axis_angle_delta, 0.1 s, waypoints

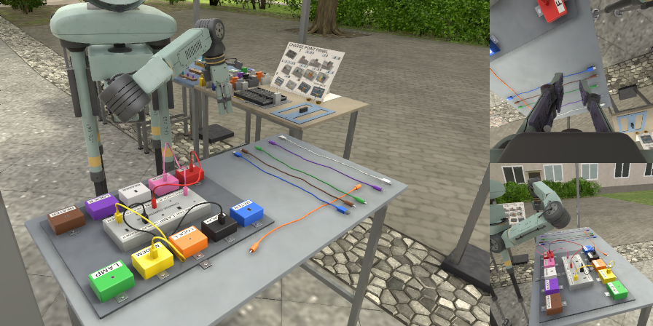R 369 297 237, 1 18 -98, -100 5 0, 29. Base. Camera 1465 -74 628, -82 34 -46, 37 93 3

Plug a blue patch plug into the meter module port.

position: -3.1 3.7 0.0; rotation: -0.06 0.00 1.00 27.0
base: 0.0 0.1 0.0
